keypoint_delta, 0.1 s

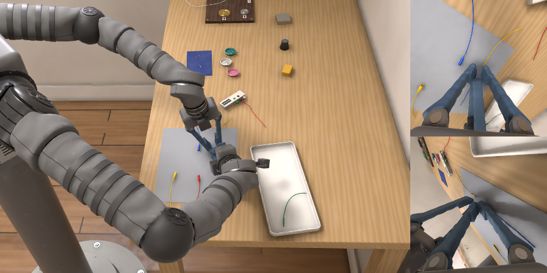R -19 1050 906, -23 57 79, 16 82 -55, 0. L -28 1044 940, 22 97 7, 93 -23 27, 13. Camera 1872, -4 73 68, 100 5 0

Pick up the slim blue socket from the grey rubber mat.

R501510500497496502499504497 L500508500500500500500500500
